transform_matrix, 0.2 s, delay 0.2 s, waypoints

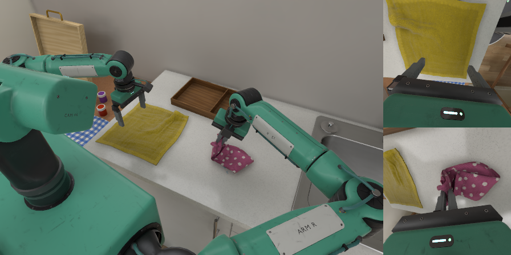R 553 -51 85, -4 32 -95, 21 -92 -32, 6. L 451 277 116, -1 0 -100, -100 -7 1, 110. Base. Camera 14 -345 757, 56 44 -71, 59 -80 -3
right matrix: 0.977 0.210 -0.038 0.553 0.211 -0.925 0.316 -0.051 0.031 -0.317 -0.948 0.085; gripper: 0.006
left matrix: 0.070 -0.997 -0.012 0.451 -0.998 -0.070 0.000 0.277 -0.001 0.012 -1.000 0.116; gripper: 0.110
base: 0.000 0.000 0.000

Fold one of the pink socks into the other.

right matrix: 0.992 0.118 -0.052 0.565 0.128 -0.864 0.487 -0.107 0.013 -0.490 -0.872 0.062; gripper: 0.005
left matrix: 0.063 -0.998 -0.011 0.452 -0.998 -0.063 -0.002 0.278 0.001 0.011 -1.000 0.116
base: 0.001 0.000 0.000
